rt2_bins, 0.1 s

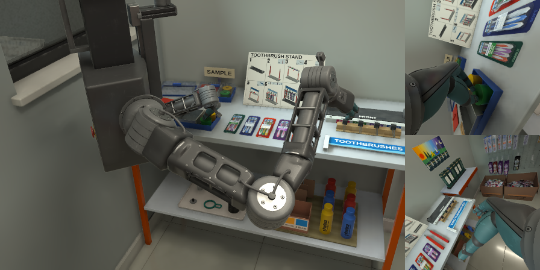R 607 -185 342, 18 74 -64, 86 -44 -27, 96, tips 15 -12 123, 21 106 124, 4 106 125, -13 107 122. L 411 424 56, -31 48 -82, -83 -56 -2, 3, tips 13 -33 125, 16 -58 125, 7 -44 66, -10 -42 58. Base. Camera -86 -1053 871, 26 82 -51, 94 -33 -6

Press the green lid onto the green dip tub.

0 128 128 128 128 128 128 0 128 128 128 128 128 128 128 128 128 128 128 128 128 127 124 128 128 128 255 128 126 128 128 129 128 128 128 128 128 128 128 128 128 128
